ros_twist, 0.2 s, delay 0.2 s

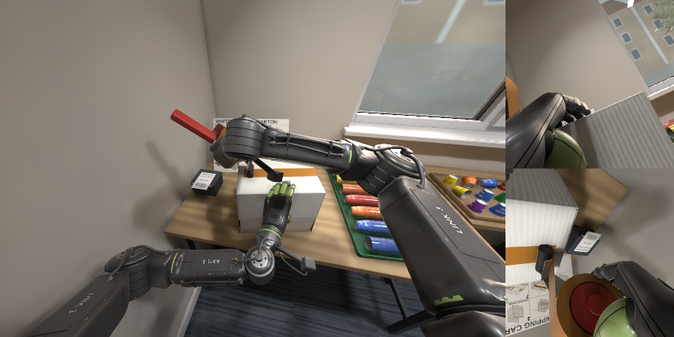R 559 3 357, 96 -23 -17, 3 67 -74, 96, tips 12 -9 123, 23 110 122, 5 108 124, -11 105 123, -28 101 104. L 462 -157 198, 70 -48 -52, -54 11 -83, 91, tips 15 5 124, 21 -100 125, 4 -102 125, -13 -103 121, -28 -98 105. Base. Head -5 38. Camera 108 -7 620, 79 -6 -61, -8 -100 0

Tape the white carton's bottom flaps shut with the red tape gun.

right_twist: {linear: {x: -0.004, y: 0.004, z: 0.000}, angular: {x: 0.00, y: 0.00, z: 0.00}}
right_gripper: {position: 0.088}
right_thumb: {thumb_x: 0.000, thumb_y: 0.000, thumb_z: 0.000}
right_index: {index_x: 0.000, index_y: 0.000, index_z: 0.000}
right_middle: {middle_x: 0.000, middle_y: 0.000, middle_z: 0.000}
right_ring: {ring_x: 0.000, ring_y: 0.000, ring_z: 0.000}
right_little: {little_x: 0.000, little_y: 0.000, little_z: 0.000}
left_twist: {linear: {x: -0.001, y: -0.002, z: 0.000}, angular: {x: 0.00, y: 0.00, z: 0.00}}
left_gripper: {position: 0.075}
left_thumb: {thumb_x: 0.000, thumb_y: 0.000, thumb_z: 0.000}
left_index: {index_x: 0.000, index_y: 0.000, index_z: 0.000}
left_middle: {middle_x: -0.003, middle_y: 0.007, middle_z: 0.001}
left_ring: {ring_x: 0.001, ring_y: 0.006, ring_z: 0.000}
left_little: {little_x: 0.000, little_y: 0.000, little_z: 0.000}
cmd_vel: {linear: {x: 0.000, y: 0.000}, angular: {z: 0.00}}
head: {pan: 0.00, tilt: 0.00}
